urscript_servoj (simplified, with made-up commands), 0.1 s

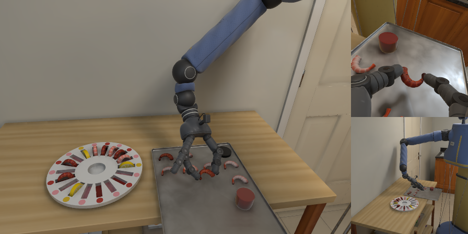R joints 77 47 -120 100 -48 42 84, 486 -174 65, -61 58 -54, 60 78 16, 82, tips 0 -23 176, 15 124 157, -15 38 179. Torso joints 947. Base. Camera 343 381 567, 37 -79 -49, -89 -45 3
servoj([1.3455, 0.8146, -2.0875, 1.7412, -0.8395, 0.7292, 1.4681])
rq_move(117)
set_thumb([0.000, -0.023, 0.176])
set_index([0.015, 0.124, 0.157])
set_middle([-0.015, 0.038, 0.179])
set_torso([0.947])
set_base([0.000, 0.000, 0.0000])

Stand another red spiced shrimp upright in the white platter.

servoj([1.3964, 0.6678, -1.9961, 1.7229, -1.0948, 0.5619, 1.3152])
rq_move(142)
set_thumb([0.000, -0.018, 0.174])
set_index([0.015, 0.127, 0.156])
set_middle([-0.015, 0.030, 0.178])
set_base([0.000, 0.000, -0.0005])
